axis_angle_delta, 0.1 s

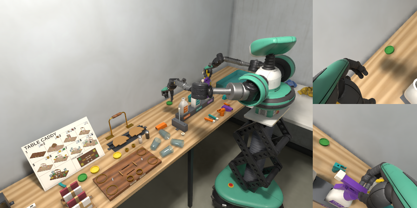R 541 -105 257, -1 -4 -100, 100 -5 -1, 9, tips 15 35 124, 24 59 125, 6 59 125, -10 43 56, -22 42 51. L 614 305 203, 1 -1 -100, -98 21 -1, 56, tips 15 -11 125, 24 -82 126, 7 -82 125, -10 -41 66, -22 -39 60. Base. Camera -483 1370 1100, 65 -55 -52, -68 -73 -7

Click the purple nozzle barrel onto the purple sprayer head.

right position: 0.0 0.0 -0.6; rotation: 0.00 0.99 0.17 0.3; gripper: 0.0; thumb: 0.3 2.4 -0.9; index: -0.3 -1.2 -0.5; middle: 0.0 -1.2 -0.5; ring: 0.0 0.0 0.0; little: 0.0 0.0 0.0
left position: 0.1 -0.1 0.0; gripper: 5.6; thumb: 0.0 0.0 0.0; index: 0.0 0.0 0.0; middle: 0.0 0.0 0.0; ring: 0.0 0.0 0.0; little: 0.0 0.0 0.0
base: 0.0 0.0 0.0
